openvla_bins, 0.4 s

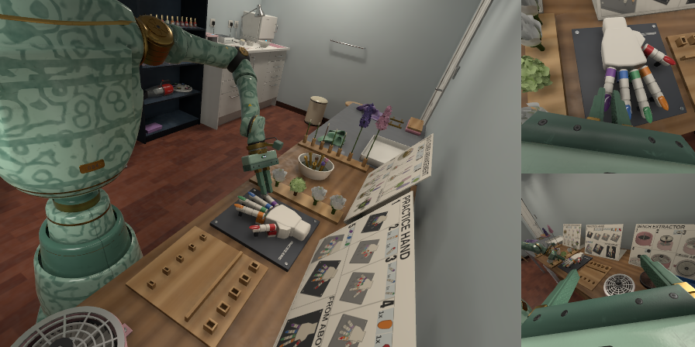R -435 17 227, 92 24 31, 15 51 -85, 110. L 19 53 881, 21 97 7, -79 21 -57, 13. Base. Camera 572, 18 -83 -53

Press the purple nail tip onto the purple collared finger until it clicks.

128 128 128 128 128 128 255 126 134 132 128 128 128 0 128 128 128
